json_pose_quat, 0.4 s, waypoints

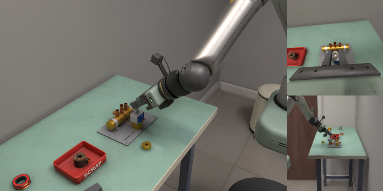R 447 461 103, 78 0 -62, 0 -100 0, 21. Camera 38 1046 560, 47 -71 -52, -83 -55 0
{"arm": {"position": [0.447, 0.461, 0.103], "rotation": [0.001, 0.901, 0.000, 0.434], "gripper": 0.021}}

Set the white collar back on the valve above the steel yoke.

{"arm": {"position": [0.445, 0.459, 0.093], "rotation": [0.000, 0.903, 0.001, 0.431], "gripper": 0.015}}
